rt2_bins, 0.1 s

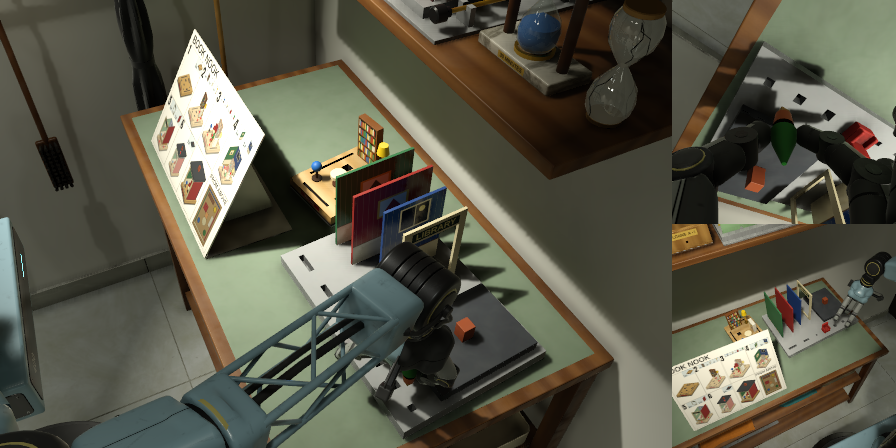R 695 -258 113, 16 16 -97, -59 80 3, 20, tips 0 -23 176, 30 105 172, 0 20 178, -30 105 172. Base. Camera 374 -699 973, 28 64 -71, 92 -40 0

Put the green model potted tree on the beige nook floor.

0 129 143 139 128 127 125 245 128 128 128 128 128 128 128 128 128 128 128 128 128 128 128
